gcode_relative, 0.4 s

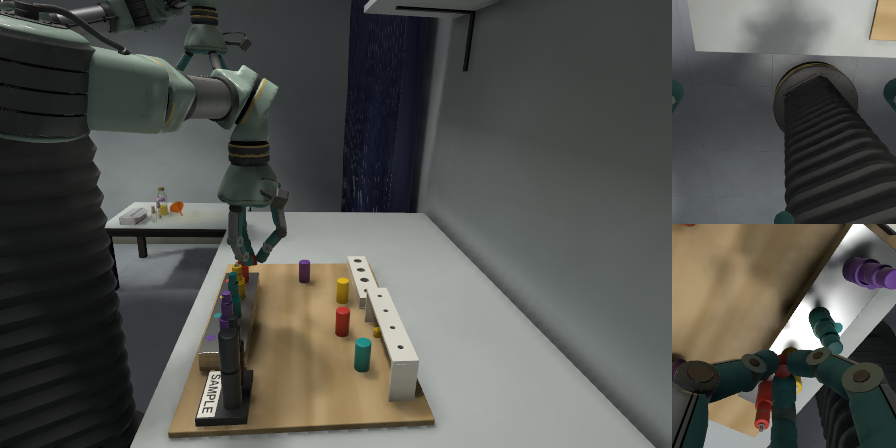R 342 -460 133, 0 0 -100, -87 50 0, 7, tips 0 -13 146, 10 5 146, -9 5 146. L 452 -25 361, 0 0 -100, 0 -100 0, 142, tips 0 82 147, 71 -41 147, -71 -41 147. Base. Camera 76 -1011 400, 58 74 -33, 79 -61 4

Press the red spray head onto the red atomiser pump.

T1 G91 G1 X14.0 Y62.7 Z5.7 A0.0 B0.0 C0.0 S0.0
T1 M100 (index) 1.6 -0.3 0.5
T1 M100 (middle) 0.0 -1.0 0.0
